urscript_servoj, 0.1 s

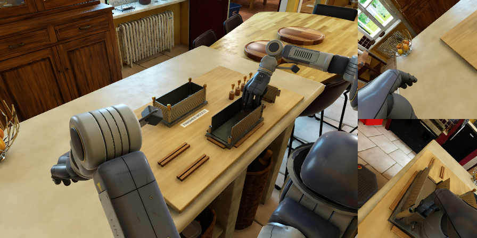R joints 72 78 -86 76 115 -87 -87, 440 -337 72, 1 2 -100, 0 100 2, 0, tips 16 39 124, 22 53 125, 4 54 124, -13 53 121, -27 52 109. L joints 86 84 -52 104 83 -93 14, 419 402 269, 0 0 -100, -100 0 0, 96, tips 15 12 123, 21 -106 124, 4 -106 125, -13 -107 122, -28 -104 102. Torso joints 615. Base. Camera 81 538 677, 54 -60 -60, -75 -66 -1
servoj([1.2515, 1.3578, -1.5058, 1.3296, 2.0099, -1.5261, -1.5183]) # right
rq_move(255) # right
set_thumb([0.016, 0.039, 0.124]) # right
set_index([0.022, 0.053, 0.125]) # right
set_middle([0.004, 0.054, 0.124]) # right
set_ring([-0.013, 0.053, 0.121]) # right
set_little([-0.027, 0.052, 0.109]) # right
servoj([1.5029, 1.4680, -0.9063, 1.8218, 1.4545, -1.6163, 0.2388]) # left
rq_move(0) # left
set_thumb([0.015, 0.012, 0.123]) # left
set_index([0.021, -0.106, 0.124]) # left
set_middle([0.004, -0.106, 0.125]) # left
set_ring([-0.013, -0.107, 0.122]) # left
set_little([-0.028, -0.104, 0.102]) # left
set_torso([0.615])
set_base([0.000, 0.000, 0.0000])

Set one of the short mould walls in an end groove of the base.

servoj([1.2568, 1.3571, -1.5077, 1.3484, 1.9982, -1.5123, -1.5128]) # right
set_thumb([0.016, 0.048, 0.122]) # right
set_index([0.021, 0.048, 0.123]) # right
set_middle([0.004, 0.053, 0.124]) # right
set_ring([-0.012, 0.051, 0.121]) # right
set_little([-0.028, 0.051, 0.109]) # right
